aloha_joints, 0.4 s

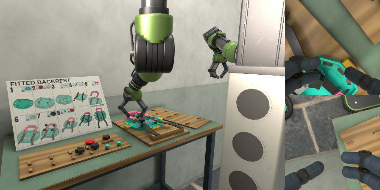R joints 30 -15 128 -37 -95 -120, 307 -426 251, 0 0 -100, 15 99 0, 23, tips 0 -20 129, 12 20 131, -12 20 131. L joints -33 -3 89 -38 -78 -98, 425 68 81, -2 -2 -100, 74 67 -3, 33, tips 0 25 129, 12 -24 130, -12 -25 130. Torso joints 825. Base. Camera -286 511 355, 80 -56 -19, -57 -82 0
[-0.585, -0.057, 1.551, -0.665, -1.353, -1.715, 0.26, 0.000, 0.025, 0.129, 0.012, -0.024, 0.130, -0.012, -0.025, 0.130, 0.515, -0.257, 2.233, -0.649, -1.657, -2.101, 0.19, 0.000, -0.020, 0.129, 0.012, 0.020, 0.131, -0.012, 0.020, 0.131, 0.825, 0.000, 0.000, 0.000]

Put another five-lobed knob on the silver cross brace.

[-0.351, -0.074, 1.573, -0.602, -1.752, -1.202, 0.26, 0.000, 0.026, 0.129, 0.012, -0.025, 0.130, -0.012, -0.025, 0.131, 0.515, -0.257, 2.234, -0.649, -1.657, -2.101, 0.18, 0.000, -0.020, 0.129, 0.012, 0.019, 0.131, -0.012, 0.019, 0.131, 0.825, 0.000, 0.000, 0.000]
